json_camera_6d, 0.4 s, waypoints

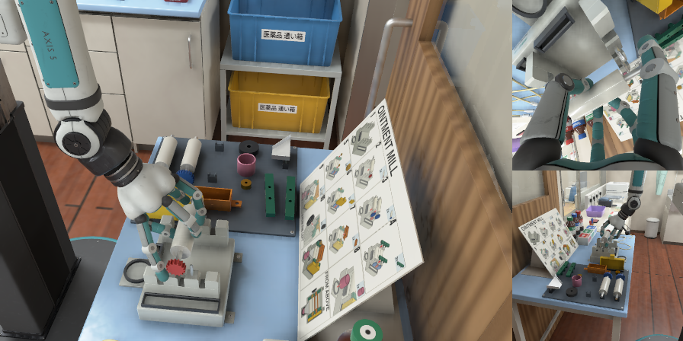R -124 105 840, 54 66 52, 83 -36 -41, 33, tips 0 -25 147, 89 -29 145, 14 20 146, -14 20 145, -89 -29 145. Base. Camera 776, 4 -75 -66
{"arm": {"position": [-0.124, 0.105, 0.840], "rotation": [0.086, -0.656, 0.750, 0.834, -0.364, -0.414], "gripper": 0.033, "thumb": [0.000, -0.025, 0.147], "index": [0.089, -0.029, 0.145], "middle": [0.014, 0.020, 0.146], "ring": [-0.014, 0.020, 0.145], "little": [-0.089, -0.029, 0.145]}, "base": [0.000, 0.000, 0.000]}

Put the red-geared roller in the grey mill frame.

{"arm": {"position": [-0.124, 0.114, 0.848], "rotation": [0.078, -0.663, 0.745, 0.833, -0.368, -0.414], "gripper": 0.018, "thumb": [0.000, 0.003, 0.130], "index": [0.089, -0.028, 0.145], "middle": [0.007, -0.003, 0.134], "ring": [-0.006, -0.001, 0.133], "little": [-0.089, -0.029, 0.145]}, "base": [0.000, 0.000, 0.000]}
